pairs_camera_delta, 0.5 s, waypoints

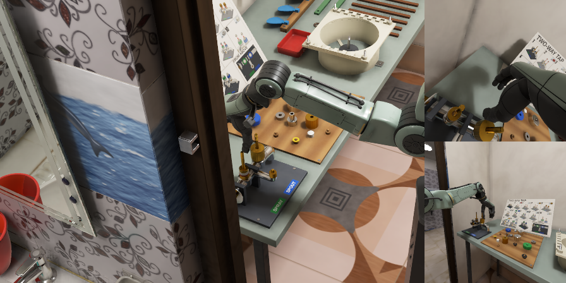R 50 0 1811, 11 72 68, -84 -30 45, 67, tips 22 14 149, 31 100 150, 8 100 150, -13 49 80. Camera 1347, -10 -72 -68

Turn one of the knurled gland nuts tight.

position x=+44 y=+8 z=-17 rotation rx=+0.1 ry=-0.3 rz=+0.2 grip=+4 thumb thumb_x=-3 thumb_y=-4 thumb_z=+1 index index_x=+0 index_y=+0 index_z=+0 middle middle_x=+0 middle_y=+0 middle_z=+0 ring ring_x=+0 ring_y=+0 ring_z=+0
